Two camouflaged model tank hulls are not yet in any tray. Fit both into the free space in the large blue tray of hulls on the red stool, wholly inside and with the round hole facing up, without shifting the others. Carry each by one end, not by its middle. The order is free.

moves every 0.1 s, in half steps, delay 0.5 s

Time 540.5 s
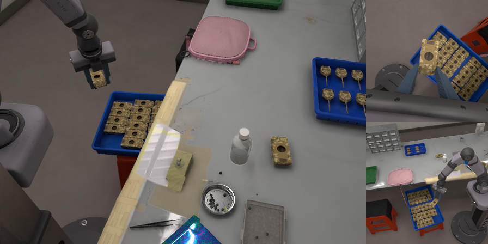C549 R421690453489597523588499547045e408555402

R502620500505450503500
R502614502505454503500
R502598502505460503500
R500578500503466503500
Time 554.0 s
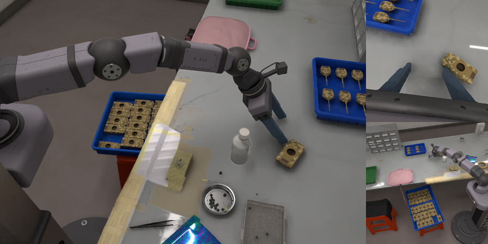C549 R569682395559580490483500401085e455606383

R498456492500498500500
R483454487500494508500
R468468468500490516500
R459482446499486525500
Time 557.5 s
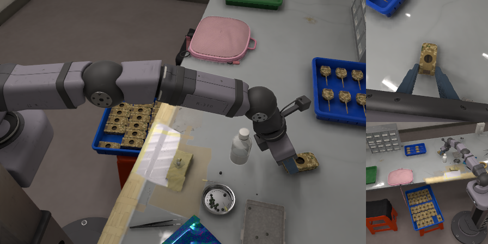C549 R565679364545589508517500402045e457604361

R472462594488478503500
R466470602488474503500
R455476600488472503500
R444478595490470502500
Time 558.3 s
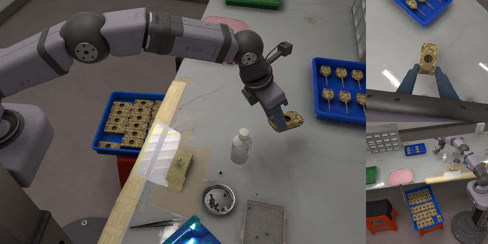C549 R556661388543590508537491408045e451585372

R390498560497464505500
R390500560497464505500
R389500560495462505500
R388498558495462503500
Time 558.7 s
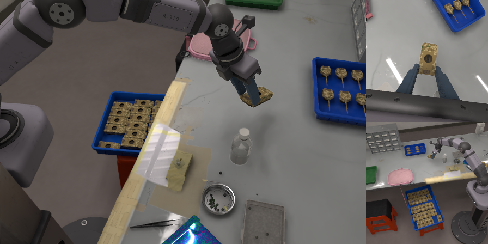C549 R538658407539591512559485421045e442570379

R388498556497462505500
R388500556497462507500
R388500556499462506500
R387500554499462504500
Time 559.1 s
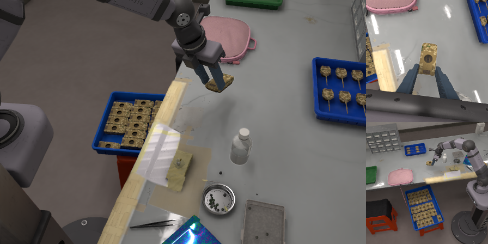C549 R514657420533593518579483441045e428557381

R385498553499462506500
R385500553502460508500
R385500553504460507500
R382502551504460507500
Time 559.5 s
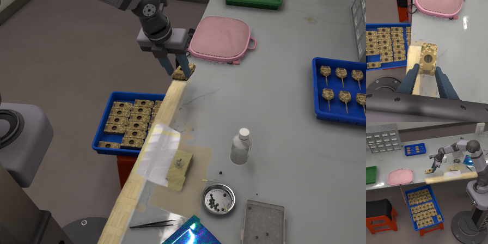C549 R489657432525594524593484467045e416550382

R382508551504458507500
R386520550504456507500
R394540547504452507500
R405562542503450505500
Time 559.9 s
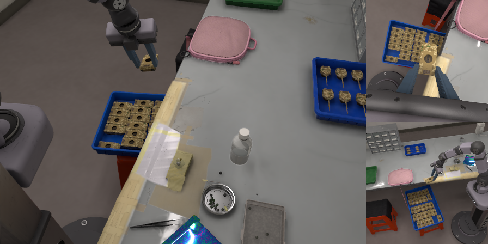C549 R463657443513595530599487496045e405546382

R424586536501450506500
R445602527499452504500
R468614520499456504500
R482620512499458504500
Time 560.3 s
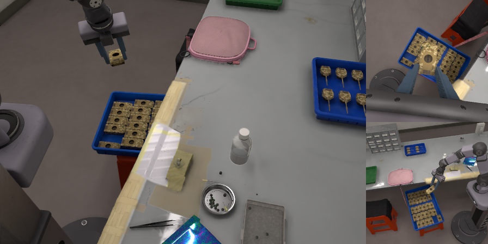C549 R438660453499594533596491528045e399544383

R495622505498462502500
R502622502498466502500
R502622502498466502500
R502622502500466502500
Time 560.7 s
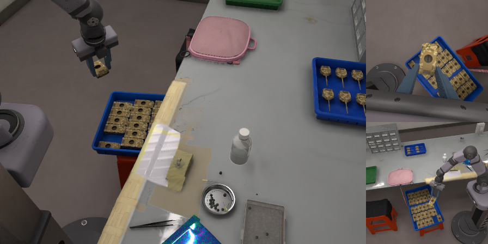C549 R422679459484594529579495561045e405551396

R502622502501466504500
R502620502501466504500
R502618502501466506500
R502612500503468505500
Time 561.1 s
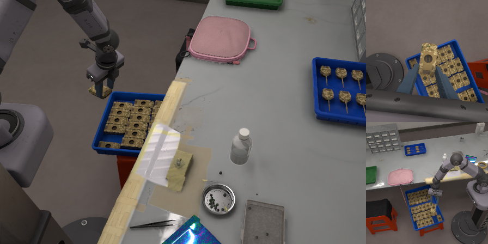C549 R420706460474594521558498581045e417568413

R502598500503472505500
R502578500503478503500
R502552502502486502500
R502530502502492502500
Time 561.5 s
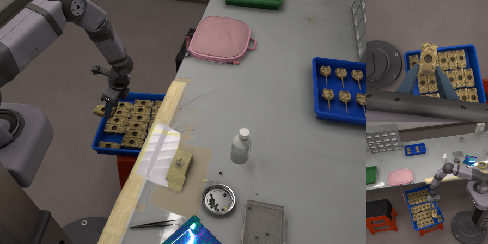C549 R420733460465593512534501594045e426594423

R502514502
R500504500
hold
hold
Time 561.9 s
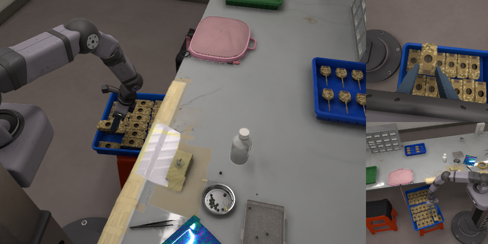C549 R420753459459591506515500599045e428619425

hold
R500508500
R500520500
R498530500
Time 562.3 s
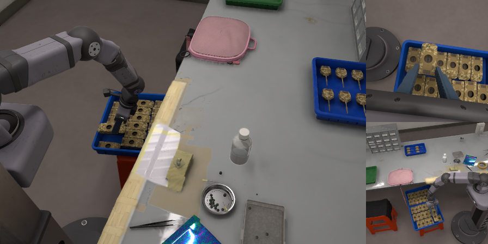C549 R421756460459591506513500599045e428624425

R500536500
R500534500
R500528500
R500524500
R500524500
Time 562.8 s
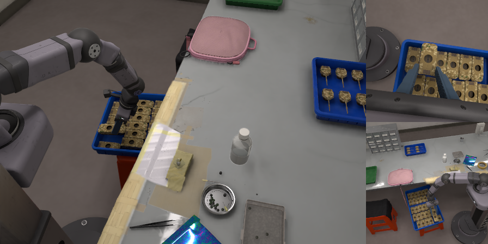C549 R421758460459591506513500599045e428626425

R500524500
R500524500
R502520500
R502516500
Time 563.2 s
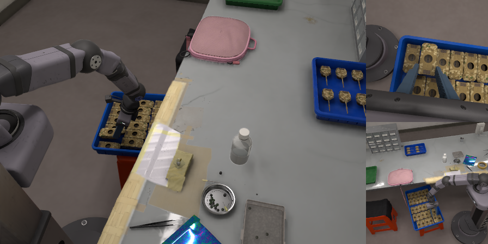C549 R420765460459591506513500599045e427635423

R500510500
hold
R500500502
hold
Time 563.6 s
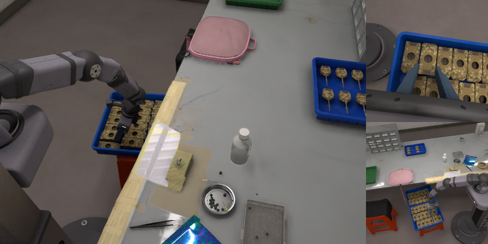C549 R420770460459591506513500599045e425641422

R500500500500500500510
R500500500500500500504
R500498500
R500490500
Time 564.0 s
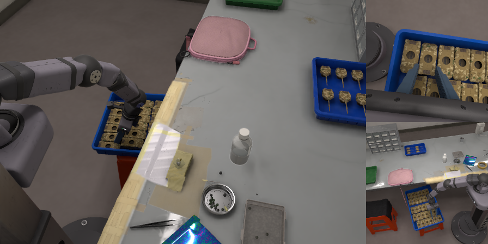C549 R420773459459591506513500599045e425644421

R500478500
R500460500
R500440500
R500422500
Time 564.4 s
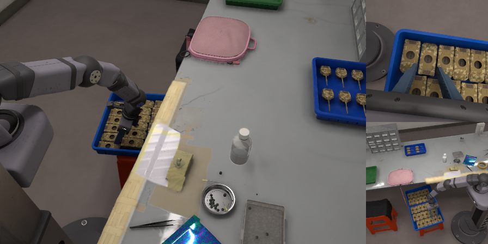C549 R420773460459591506513500599049e425644421

R500412500
R498418498
R498432498498498500540
R500454498498498500540
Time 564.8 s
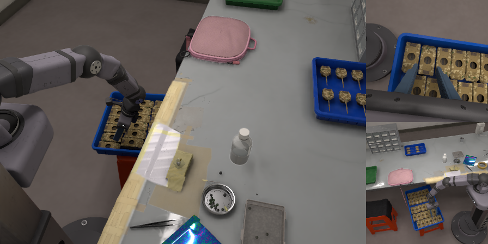C549 R421766460459591506513499599049e426638423

R500472500498500502540
R500488500498500502539
R500496500
R498500500500500500500
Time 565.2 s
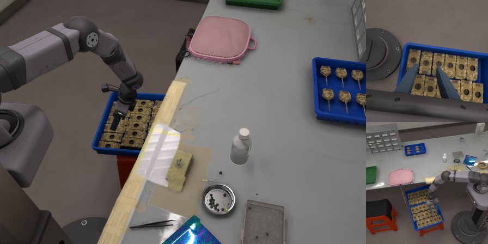C549 R420748460459591506513499599051e428618425

hold
R500500500
hold
hold
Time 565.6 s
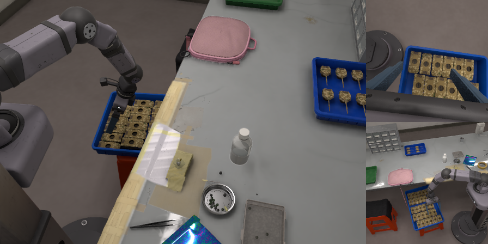C549 R421743460459591505512500599128e428611425

hold
hold
hold
hold
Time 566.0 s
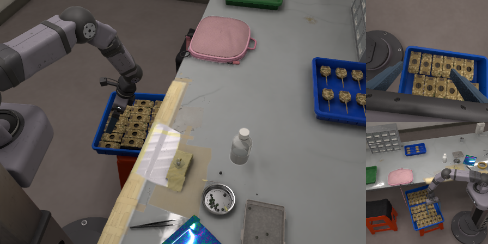C549 R420743460459591505513500599128e428611425

hold
hold
hold
hold
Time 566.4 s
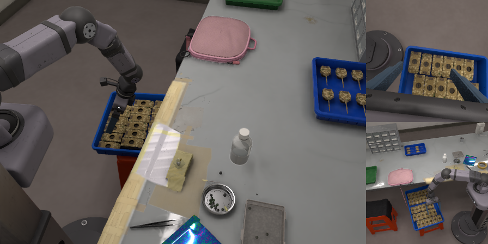C549 R420743460459591505513500599128e428611425

hold
hold
hold
hold
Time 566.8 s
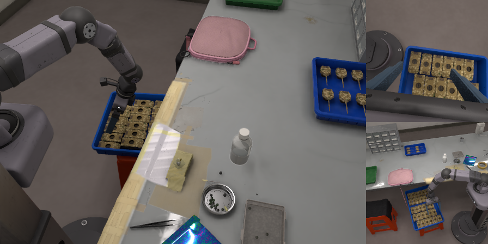C549 R420743460459591505513500599128e428611425

done
